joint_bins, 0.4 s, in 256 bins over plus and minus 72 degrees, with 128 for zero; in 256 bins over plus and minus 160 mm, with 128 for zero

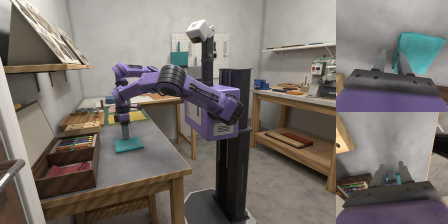R joints 125 32 75 92 -22 -115 1, 492 -113 142, 0 0 -100, -100 -6 0, 38. L joints 123 10 60 85 -28 -88 91, 502 1 32, 0 0 -100, -9 100 0, 33. Torso joints 575. Base. Camera 487 905 376, -22 -94 -26, -97 24 -5

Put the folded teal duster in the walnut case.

128 128 128 128 128 128 128 102 137 152 125 145 128 122 123 101 127 128 128 128
